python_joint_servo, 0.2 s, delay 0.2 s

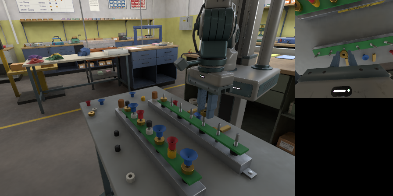R joints -13 34 14 109 -12 39 -129, 504 198 102, 0 0 -100, -28 -96 0, 25. Torso joints 530. Base. Camera 887 412 326, -58 -72 -40, -77 64 -4
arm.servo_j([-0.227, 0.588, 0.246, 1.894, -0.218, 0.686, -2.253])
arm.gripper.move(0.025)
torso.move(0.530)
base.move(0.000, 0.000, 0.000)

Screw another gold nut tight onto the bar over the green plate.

arm.servo_j([-0.236, 0.635, 0.233, 1.902, -0.237, 0.632, -2.238])
arm.gripper.move(0.020)
